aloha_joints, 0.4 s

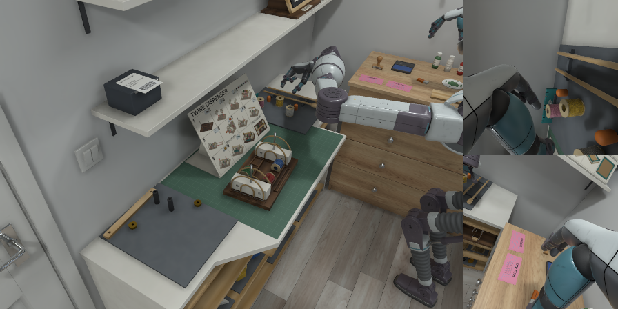R joints -1 90 89 138 101 -100 48, 433 -369 360, 0 0 -100, 100 0 0, 119, tips 21 -14 152, 30 130 154, 6 130 155. L joints 123 30 -88 90 30 -99 34, 913 191 124, 8 73 -68, -100 7 -3, 37, tips 21 -18 153, 22 -98 155, 9 -54 92. Torso joints 290. Base. Camera -104 1552 1034, 57 -53 -63, -69 -72 -1
[2.149, 0.516, -1.529, 1.566, 0.515, -1.721, 0.600, 0.31, 0.021, -0.018, 0.153, 0.022, -0.098, 0.155, 0.009, -0.054, 0.092, -0.015, 1.566, 1.551, 2.400, 1.769, -1.749, 0.843, 1.00, 0.021, -0.014, 0.152, 0.030, 0.130, 0.154, 0.006, 0.130, 0.155, 0.290, 0.000, 0.000, 0.000]

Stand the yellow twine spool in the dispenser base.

[2.124, 0.402, -1.642, 1.412, 0.412, -1.676, 0.524, 0.32, 0.021, -0.018, 0.153, 0.022, -0.098, 0.155, 0.009, -0.054, 0.092, -0.011, 1.568, 1.555, 2.402, 1.775, -1.751, 0.848, 1.00, 0.021, -0.014, 0.152, 0.030, 0.130, 0.154, 0.006, 0.130, 0.155, 0.290, 0.000, 0.000, 0.000]
